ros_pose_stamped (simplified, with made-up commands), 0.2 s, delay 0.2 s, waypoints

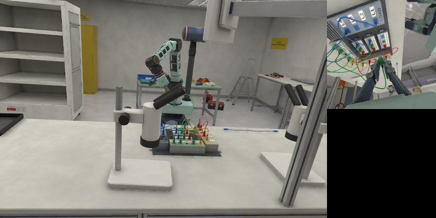R 450 -66 246, 1 55 -84, -100 1 0, 15. Base. Camera 1754 -259 606, -95 10 -31, 8 99 8
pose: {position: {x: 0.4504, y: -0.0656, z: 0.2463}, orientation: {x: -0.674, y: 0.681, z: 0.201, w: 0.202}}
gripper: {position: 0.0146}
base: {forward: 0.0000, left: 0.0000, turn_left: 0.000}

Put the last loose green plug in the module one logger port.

pose: {position: {x: 0.4236, y: -0.0235, z: 0.1563}, orientation: {x: -0.662, y: 0.658, z: 0.256, w: 0.252}}
gripper: {position: 0.0000}
base: {forward: 0.0000, left: -0.0001, turn_left: -0.001}
